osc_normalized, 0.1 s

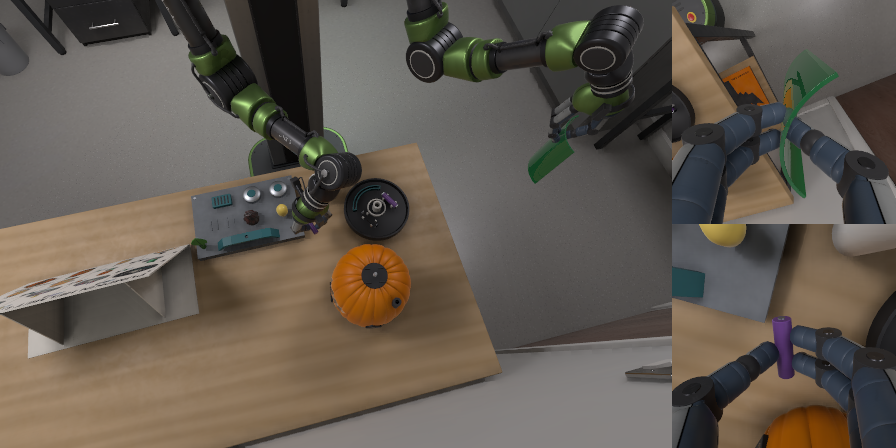R 504 -26 86, -5 -3 -100, -37 93 -1, 8, tips 0 -12 145, 12 13 146, -12 13 147. L 504 540 298, -2 -4 -100, 50 86 -5, 0, tips 0 7 146, 12 -6 146, -12 -7 146. Base. Camera 840 -45 959, -35 9 -93, 23 97 1

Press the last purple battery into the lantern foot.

[-0.002, 0.142, 0.009, -0.010, -0.009, 0.031, 1.00, 0.000, 0.000, 0.000, 0.000, 0.000, 0.000, 0.000, 0.000, 0.000, 0.000, 0.000, 0.000, 0.000, 0.000, 0.000, 1.00, 0.000, 0.000, 0.000, 0.000, 0.000, 0.000, 0.000, 0.000, 0.000, 0.000, 0.000, 0.000]
